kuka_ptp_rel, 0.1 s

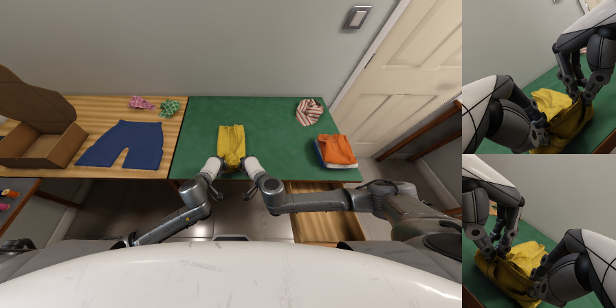R joints 30 44 -88 117 -37 -62 101, 474 -49 857, 38 24 -89, 86 27 43, 0, tips 17 44 135, 26 53 135, 10 57 137, -11 51 131. L joints 2 28 -57 117 -31 -49 63, 473 38 857, 38 -24 -89, -86 26 -44, 0, tips 17 -42 135, 25 -55 136, 9 -55 137, -11 -52 131. Torso joints 811. Base. Head 0 56. Camera 124 0 1497, 56 0 -83, 0 -100 0

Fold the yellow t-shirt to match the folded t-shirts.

R: PTP_REL {A1 1.33, A2 0.32, A3 0.21, A4 0.82, A5 2.65, A6 -0.28, A7 -0.78}
L: PTP_REL {A1 1.49, A2 0.21, A3 0.15, A4 0.74, A5 2.45, A6 -1.71, A7 -0.83}
